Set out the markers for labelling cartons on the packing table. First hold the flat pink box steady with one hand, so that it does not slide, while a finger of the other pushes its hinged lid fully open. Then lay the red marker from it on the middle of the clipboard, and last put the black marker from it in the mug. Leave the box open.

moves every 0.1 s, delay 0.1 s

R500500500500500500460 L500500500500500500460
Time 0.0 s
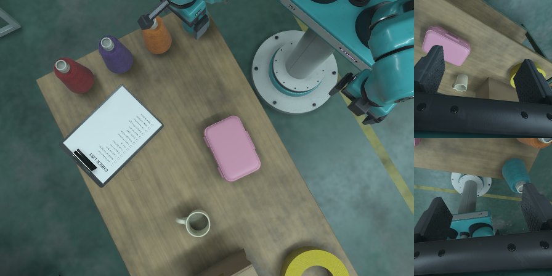C583 R485686349500600500426500568094 L588682294499600500574501433094

R503504497500501501460 L498504498500502501460
R507510493499502502460 L496510495500505502460
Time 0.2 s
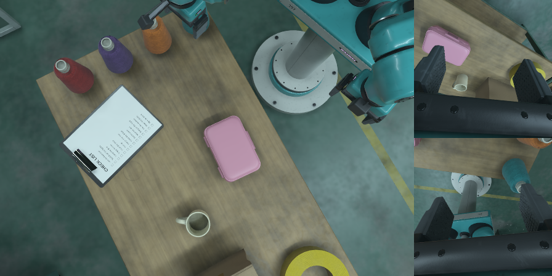C583 R485686348500600500427500568085 L587682294499600500574501433087

R511515489498502503460 L493517491500508503460
R513519487497503504460 L491521489500511504460
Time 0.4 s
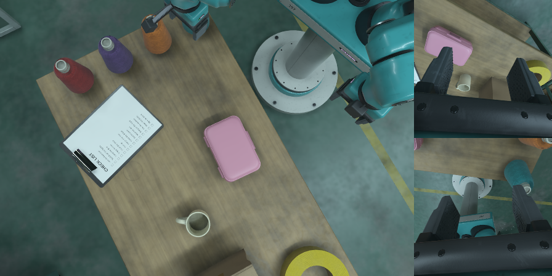C583 R487689346498600499428499569067 L586685293497600500571502429069

R517523484497504504460 L489526487500513505460
R520528481497505505460 L487530485500515506464
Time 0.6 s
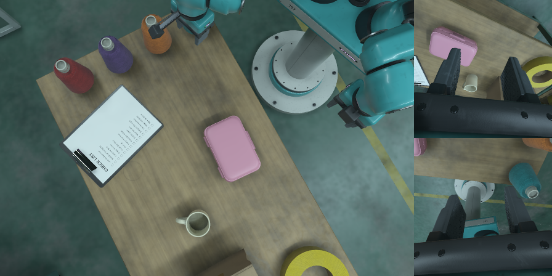C583 R490694343495600497430498571049 L584690290494600500564504423051

R522531478496505506460 L487532483500516507500
R523531478495505506464 L487533483500517507500
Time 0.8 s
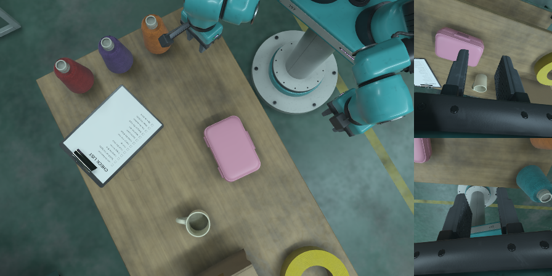C583 R495700339490599495432497574031 L581697286489599502554507416033

R523532478495505506500 L486533483499517507500
R523533477496506507500 L485534483500517507500
